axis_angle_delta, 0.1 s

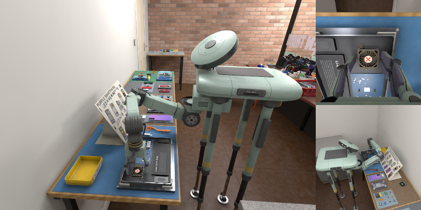R 460 416 31, 0 0 -100, 99 11 0, 67. Base. Camera 262 961 651, 16 -88 -45, -98 -18 0

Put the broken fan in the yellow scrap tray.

position: 0.0 0.0 -0.2
